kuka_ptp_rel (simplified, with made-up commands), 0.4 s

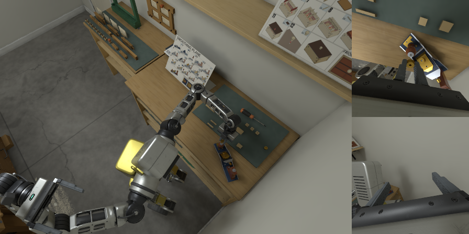R joints 59 145 46 71 -37 115 -159, -38 -273 683, 97 6 -24, 8 -99 7, 110. L joints 49 81 -46 116 -81 93 100, 339 332 124, -10 -22 -97, 92 -40 0, 20. Torso joints 438. Base. Camera 314 -164 1321, -23 41 -88, 93 37 -7

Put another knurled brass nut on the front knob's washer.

R: PTP_REL {A1 -0.01, A2 -0.05, A3 -0.02, A4 0.05, A5 -0.01, A6 -0.04, A7 0.01}
L: PTP_REL {A1 -0.55, A2 -0.08, A3 -0.41, A4 0.03, A5 -0.53, A6 -0.80, A7 -0.08}
L: GRIP(10.1)
